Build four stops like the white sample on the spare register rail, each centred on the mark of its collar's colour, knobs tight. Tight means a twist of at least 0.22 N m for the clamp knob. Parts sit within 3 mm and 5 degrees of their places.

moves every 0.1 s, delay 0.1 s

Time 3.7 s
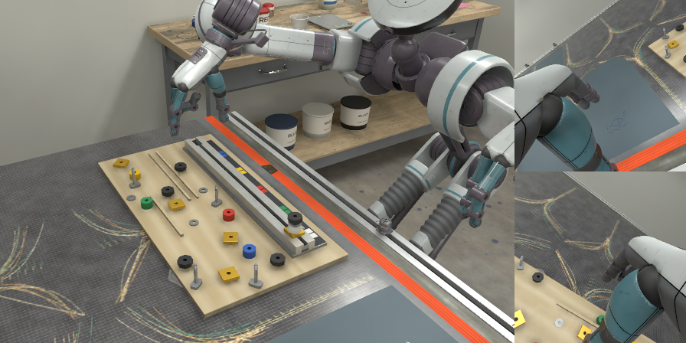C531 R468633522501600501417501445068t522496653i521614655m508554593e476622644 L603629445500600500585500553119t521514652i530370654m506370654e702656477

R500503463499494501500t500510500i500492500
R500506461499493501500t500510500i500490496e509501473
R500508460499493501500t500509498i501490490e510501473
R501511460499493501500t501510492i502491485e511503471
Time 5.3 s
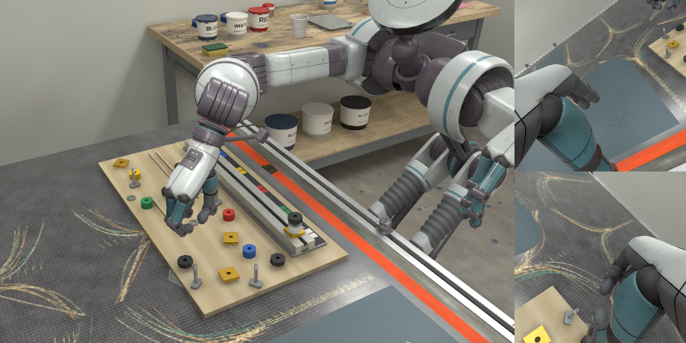C531 R469667468498600498439497421009t524535632i527575634m508554592e493636603 L603630445500600500585500553119t521514652i530370654m506370654e702656477

R500534493t500504501m500500501
R500530496t500502499i500499499
R501525497t500500499i500501500
R500516499t500501500
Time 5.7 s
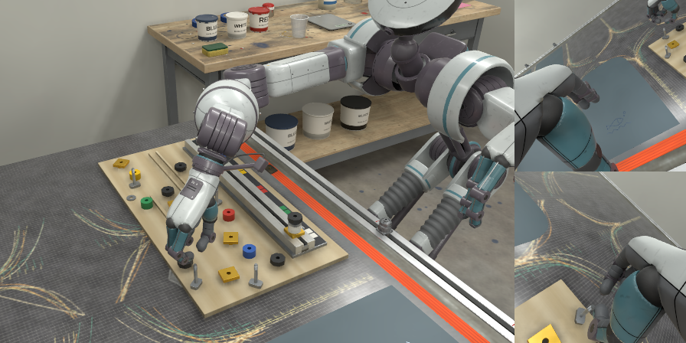C531 R469682465498600498441497420007t524538633i527576635m508554593e493646602 L603630445500600500585500553119t521514652i530370654m506370654e702656477

Rt500502501i500501501
hold
hold
R499509500e499501503
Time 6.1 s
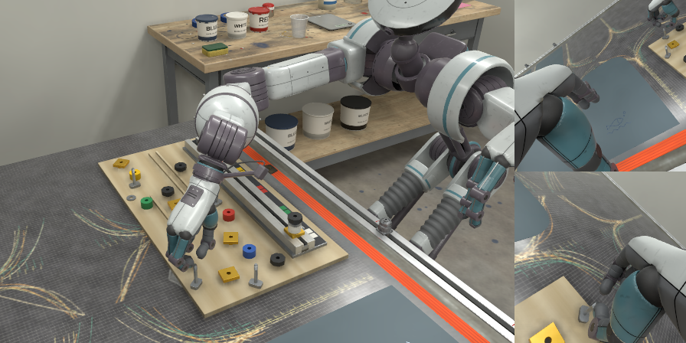C531 R469683465498600497441497420006t524539634i527577636m508554593e493647602 L603629445499600500585500553119t521514652i530370654m506370654e702656477

R498519501t500501500i500498500
R497522501t500505500i501494500
R498519500
R500515500t500504500i501494500
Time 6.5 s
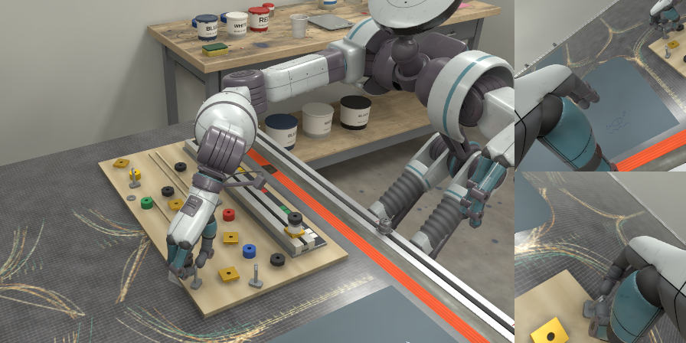C531 R468690465498600497441497420001t524542634i527573636m508554593e493649603 L603630445500600500585500553119t521514652i530370654m506370654e702656477

R501513500t499503500i500494500
R500508500500500501500t500503500i500494500
Rt500500499i500499499
Rt501502498i501498497m500500498
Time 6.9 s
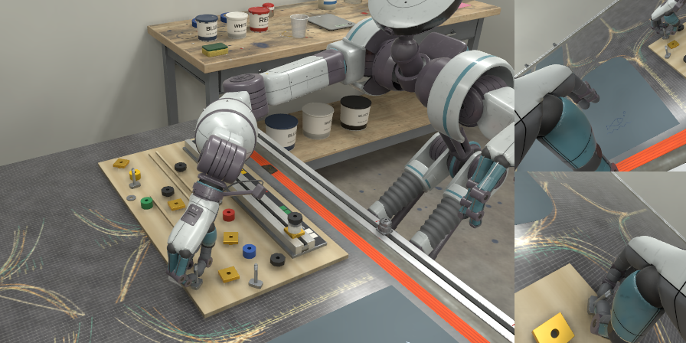C531 R468694465497600497441496420000t524545634i527568637m509554593e493652603 L603630445500600500585500553119t521514652i530370654m506370654e702656477

Rt501504497i501496497m500499496
hold
Rt501504498m500500496
Ri501496498m500500496
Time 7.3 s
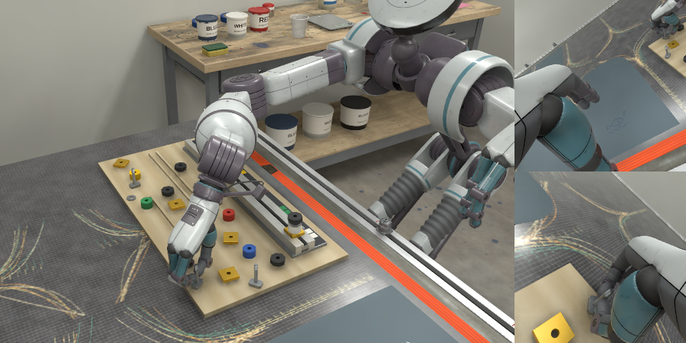C531 R468694465497600497441496420000t524545633i528568635m509554589e493652603 L603630445500600500585500553119t521514652i530370654m506370654e702656477

Rm500500496 Li499500500m500508500
Rm500500496 Li496500500m500532494
Li493500499m501561471
Rm500500496 Li493500499m502562446
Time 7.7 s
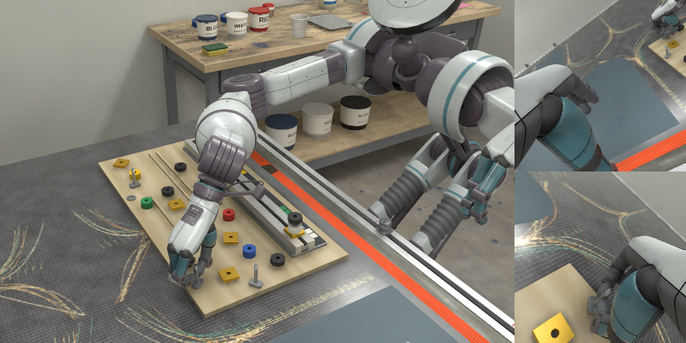C531 R468694465497600497441496420000t524545632i528568635m509554583e493652603 L603630445500600500585500553104t521514652i526371653m506409645e702656477

Lm502536454
Rm500501497
Lm501503491
Lm501501493
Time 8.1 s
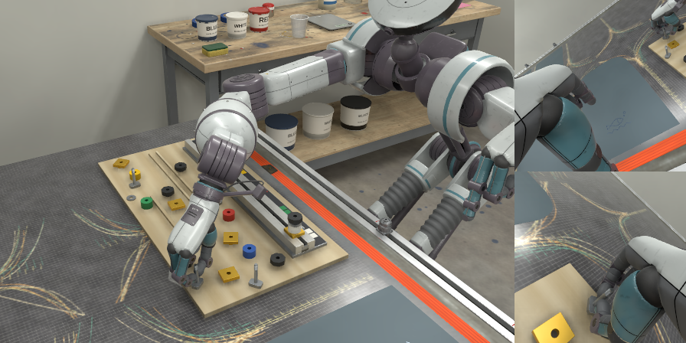C531 R468694465497600497441496420000t524545632i528568635m509555580e493652603 L603630445500600500585500553086t521514652i521371653m508445599e702656477

Rm500501499
hold
hold
L499501499
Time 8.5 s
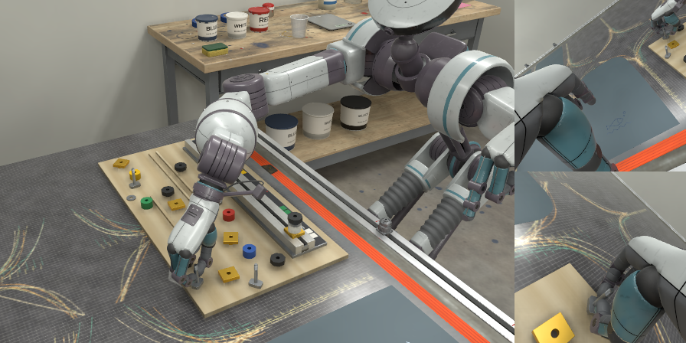C531 R468694465497600497441496420000t524545632i528568635m509556579e493652603 L603630445500600500585500553086t521514652i521371653m509446593e702656477

L498502499
L496504499501501501500
L495504498e497504499
L495505497501501501500e497505499
